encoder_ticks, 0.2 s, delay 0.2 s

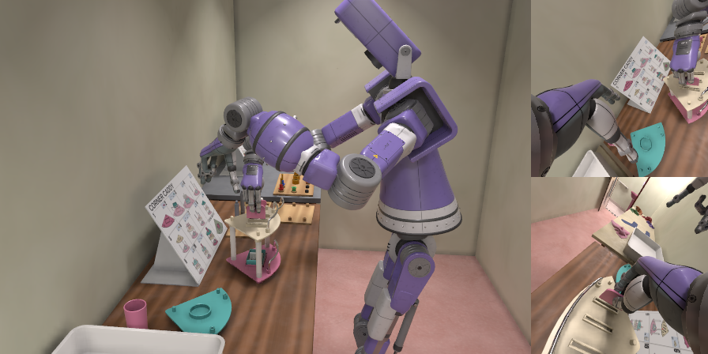R joints 58 14 -53 86 71 -77 -37, 426 76 1008, 0 2 -100, -1 100 2, 0, tips 15 38 123, 23 53 125, 6 53 125, -10 42 56. L joints 61 62 -30 96 82 -81 -11, 477 317 1173, 1 0 -100, -82 57 -1, 96, tips 15 12 123, 24 -105 124, 6 -106 125, -10 -41 66. Torso joints 540. Base. Camera 202 1408 1566, 14 -94 -32, -99 -14 -1
2711,2202,1441,3021,2859,1176,1630,0,15,38,123,23,53,125,6,53,125,-10,42,56,2745,2748,1703,3143,2985,1122,1921,96,15,12,123,24,-105,124,6,-106,125,-10,-41,66,540,0,0,2048

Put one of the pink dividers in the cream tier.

2675,2209,1440,3012,2848,1218,1602,0,16,47,120,23,47,123,5,49,123,-10,42,56,2745,2748,1703,3143,2985,1122,1921,96,15,12,123,24,-106,124,6,-106,125,-10,-40,66,540,0,0,2048
